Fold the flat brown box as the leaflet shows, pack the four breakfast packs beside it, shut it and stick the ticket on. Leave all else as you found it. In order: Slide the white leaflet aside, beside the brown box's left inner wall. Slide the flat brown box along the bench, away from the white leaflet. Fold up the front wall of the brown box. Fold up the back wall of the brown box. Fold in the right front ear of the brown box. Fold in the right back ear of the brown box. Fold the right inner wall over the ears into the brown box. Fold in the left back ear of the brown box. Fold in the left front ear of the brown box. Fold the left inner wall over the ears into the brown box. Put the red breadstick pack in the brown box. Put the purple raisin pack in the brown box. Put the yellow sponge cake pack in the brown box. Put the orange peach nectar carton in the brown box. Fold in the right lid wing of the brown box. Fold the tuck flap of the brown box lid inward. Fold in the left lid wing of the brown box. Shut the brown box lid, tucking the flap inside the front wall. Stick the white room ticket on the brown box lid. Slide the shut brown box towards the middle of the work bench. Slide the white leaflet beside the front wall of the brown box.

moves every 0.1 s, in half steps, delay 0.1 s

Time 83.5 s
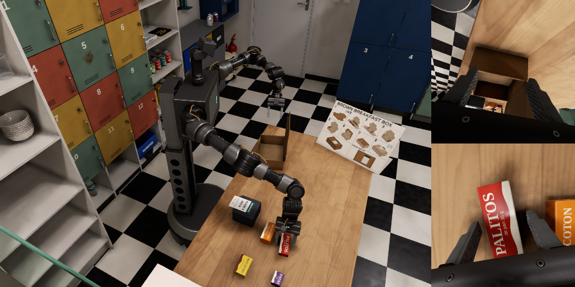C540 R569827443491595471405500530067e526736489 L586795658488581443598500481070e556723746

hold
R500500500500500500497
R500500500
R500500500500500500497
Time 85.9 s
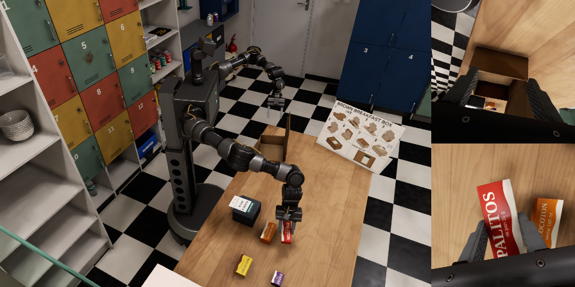C540 R569804449495596473401498511044e518720482 L586795658488581443598500481070e556723746

R492476634506464501500e471456489
R491494640506466503500e492462503 L500500500
R491500644506466503500e507472511
R491500646506466501500e514482514
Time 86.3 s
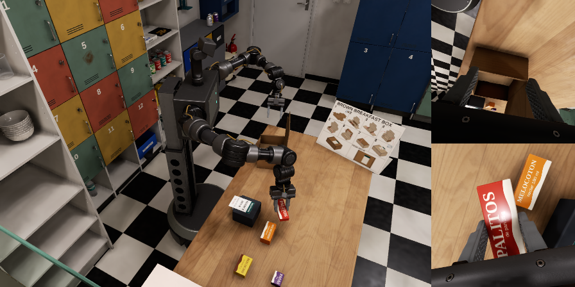C540 R567799476502597476401498487044e512710479 L586795658488581443598500481070e556723746

R491500646506464501500e526488521
R491500644506466501500e537488531
R493502644504466500500e549474546
R493500646504464498500e557466561
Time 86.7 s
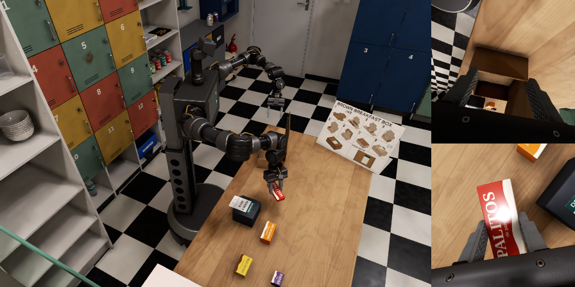C540 R565799505507598479407499463044e516707484 L586795658488581443598500481070e556723746

R490500648502464500500
R492500648502464500500
R495500646502464498500
R501500643502466498500
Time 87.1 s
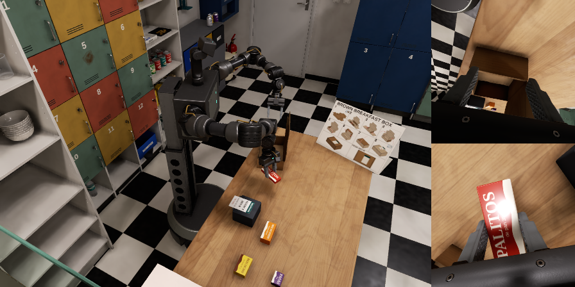C540 R563798538514598483421501438044e532701501 L586795658488581443598500481070e556723746

R509502644502466498500e568496609
R519504643500466498500e563496614
R527504642500464496500e554500619
R534504639498464496500
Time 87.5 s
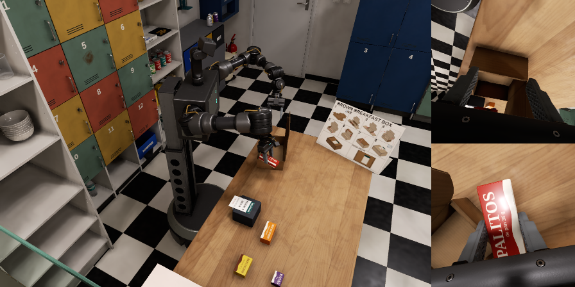C540 R566799567519597487439502421044e545701525 L586795658488581443598500481070e556723746

R538504635498464496500
R540504636498466496500
R540506636497466494500
R540510638497466494500e513514628
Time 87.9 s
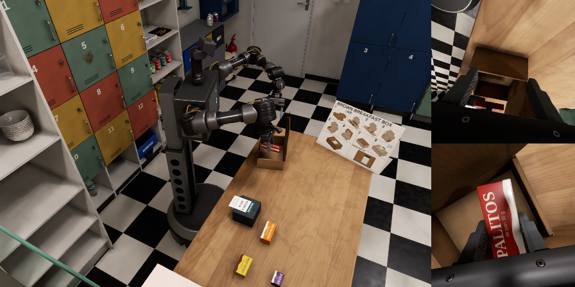C540 R573800595525596491460501408044e551703549 L586795658488581443598500481070e556723746

R537514633497466494500
R530520606497472496500e503530591
R521526575498478496500
R512518536
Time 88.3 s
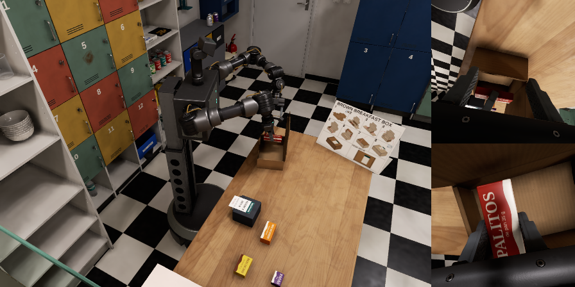C540 R579803617529596493478500402044e551707567 L586795659489581443598500481070e556723746

R505508509500496498500
hold
hold
hold
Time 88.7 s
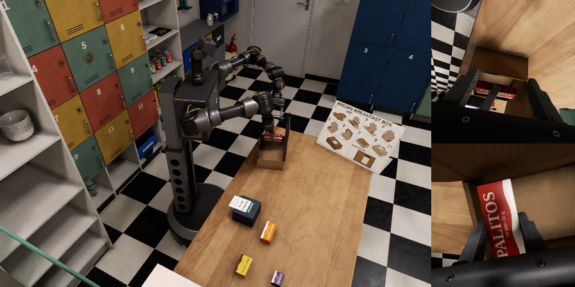C540 R580805619530595494481500402044e551710571 L586795658489581443598500481070e556723746

hold
hold
R500498496
hold
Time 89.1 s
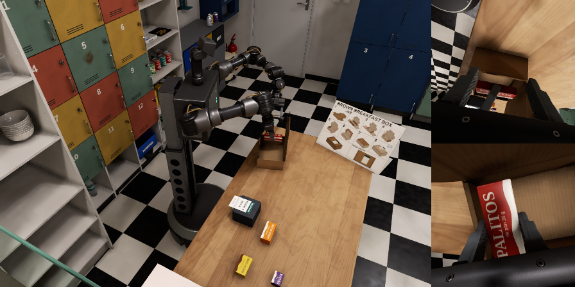C540 R580805619530595494481500402044e551710571 L586795658488581443598500481070e556723746

hold
hold
R500532500
R502564502
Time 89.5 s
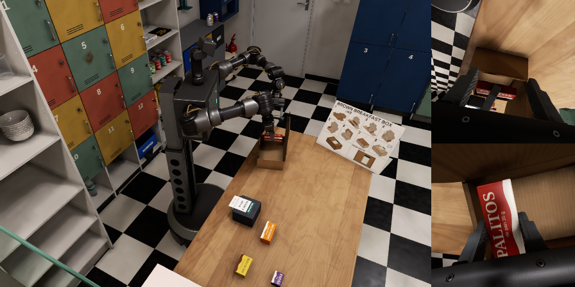C540 R580807619530595494481500402044e551711571 L586795658489581443598500481070e556723746

R502582502
R502574502e505564507
R498562500e504564497
R498544498e503550494
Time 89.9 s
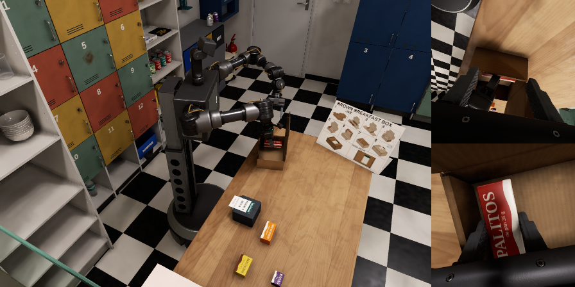C540 R580822619530595494481500402044e553724572 L586795658488581443598500481070e556723746

R498528498
R500518500500500498506
hold
R500502500500500500500
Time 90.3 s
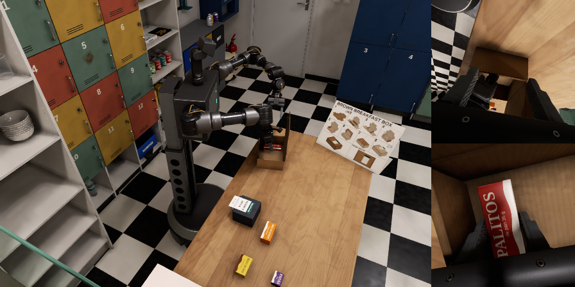C540 R580827619530595494481500402050e553729572 L586795658488581443598500481070e556723746

hold
R500496498
R500478498
R498456500
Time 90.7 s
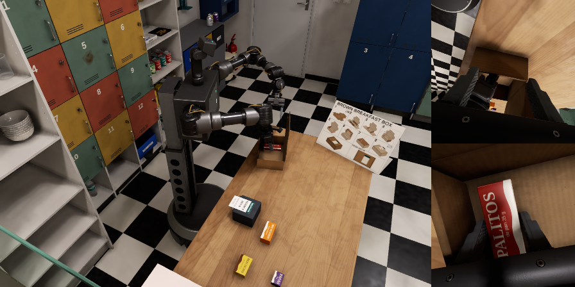C540 R580825619530595494481500402050e553728572 L586795658488581443598500481070e556723746

R498430500
R498412496500500500503
R492410467500502500500
R482420431498504498505e493420437
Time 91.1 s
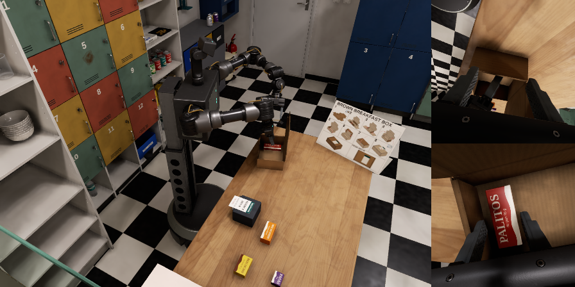C540 R580811619531595494481500402053e553719570 L586795658488581443598500481070e556723746

R472448394498506498500e492432412
R467474373498506498500e487440406
R464492361498506498500e482454393
R462496361498506498505e477468387
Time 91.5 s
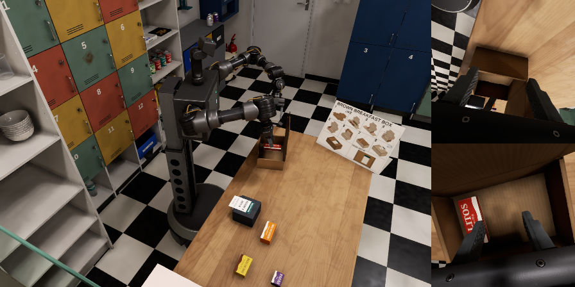C540 R575802597532594492478500403055e551705554 L586795658488581443598500481070e556723746

R462496361498506498500e472482380
R466494363498506498500
R472496360496506498500
R482496361496504498505
